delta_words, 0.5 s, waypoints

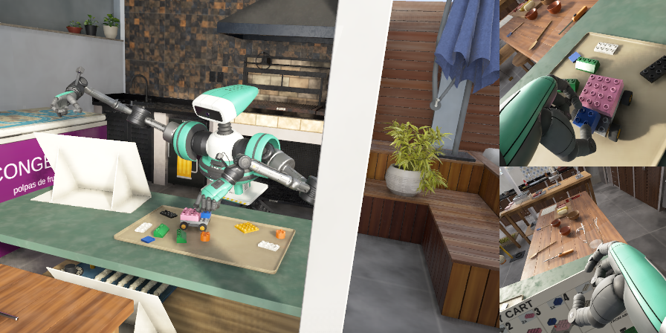R -708 231 1536, 57 57 -59, -72 1 -69, 22, tips 16 21 106, 17 73 107, 6 44 74, -10 40 66, -22 39 59. L -119 508 1269, -15 98 15, 73 0 69, 16, tips 17 -25 107, 17 -67 108, 6 -45 63, -10 -42 56, -22 -42 51. Base. Camera 568, 2 25 97, 100 -7 0

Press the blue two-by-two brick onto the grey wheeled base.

R right 0 open 1t500500500m500500500r500500500l500500499 L left 4 down 4 ccw 1 close 15t500494498i501506497m500500500r500500500l501500501 B500500500
